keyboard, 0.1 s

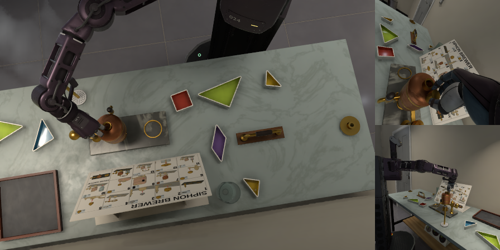R -289 1039 180, 0 100 0, 81 0 -59, 13, tips 13 27 103, 21 53 105, 4 53 104, -8 34 53, -18 33 48. Base. Camera 1266, 0 98 18, 100 0 0

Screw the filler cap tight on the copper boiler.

> e8 x13 middle 0 -1 0
